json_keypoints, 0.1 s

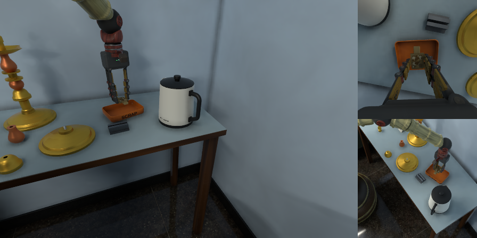R 821 82 78, -3 -4 -100, -89 46 1, 39. Camera 249 -403 396, 80 31 -51, 38 -92 4
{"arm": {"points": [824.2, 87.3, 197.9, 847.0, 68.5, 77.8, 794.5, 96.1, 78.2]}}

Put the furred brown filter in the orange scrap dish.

{"arm": {"points": [824.5, 86.8, 192.4, 845.1, 69.0, 72.3, 796.8, 94.3, 72.7]}}
